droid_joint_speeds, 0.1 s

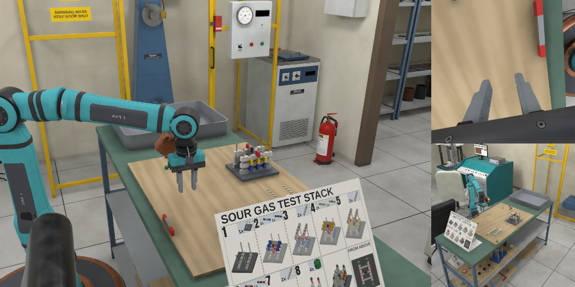R joints -21 -9 107 0 82 -115, 526 182 117, 0 0 -100, -69 -73 0, 34. Base. Camera 1065 -829 758, -37 84 -39, 92 40 1

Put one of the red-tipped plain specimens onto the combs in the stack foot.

[0.34, -0.13, 0.21, 0.00, -0.07, -0.28, 0.69, 0.000, 0.000, 0.00]
